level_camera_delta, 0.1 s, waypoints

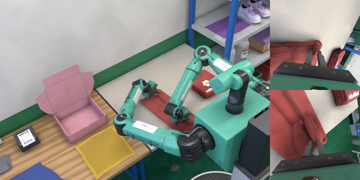R 187 1424 1210, 46 82 33, 81 -54 22, 18. L 22 1432 1473, 55 74 39, 58 -67 47, 19. Base. Camera 2243, -6 69 73, 100 9 0

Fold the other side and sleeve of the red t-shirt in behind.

R505497501500500500510 L503497502499500500509 B500500500
